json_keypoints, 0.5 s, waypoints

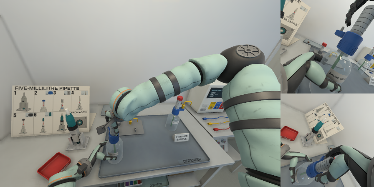R 474 -73 218, 0 -1 -100, 97 23 -1, 56, tips 13 5 104, 18 73 105, 3 74 105. L 474 -69 69, -10 -96 -26, -99 11 0, 75, tips 13 3 105, 17 -86 105, 4 -83 106. Base. Head -25 18. Camera 181 -39 541, 79 -40 -47, -41 -91 8
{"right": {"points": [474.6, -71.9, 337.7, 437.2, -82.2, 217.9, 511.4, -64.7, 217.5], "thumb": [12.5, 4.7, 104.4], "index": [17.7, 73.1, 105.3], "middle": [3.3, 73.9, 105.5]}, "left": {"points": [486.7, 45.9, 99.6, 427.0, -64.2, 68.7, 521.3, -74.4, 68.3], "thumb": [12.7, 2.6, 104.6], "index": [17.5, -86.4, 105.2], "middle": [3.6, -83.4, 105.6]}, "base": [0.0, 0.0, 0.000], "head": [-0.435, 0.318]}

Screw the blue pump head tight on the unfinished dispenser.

{"right": {"points": [473.6, -74.6, 337.0, 460.0, -110.7, 217.1, 488.0, -39.6, 216.9], "thumb": [12.8, 4.3, 104.5], "index": [17.7, 73.0, 105.3], "middle": [3.4, 73.6, 105.5]}, "left": {"points": [486.8, 45.3, 99.4, 434.5, -65.6, 68.3, 513.9, -74.2, 68.0], "thumb": [13.2, -33.2, 102.5], "index": [17.9, -74.3, 108.2], "middle": [3.7, -68.2, 105.3]}, "base": [-0.1, -0.1, 0.000]}
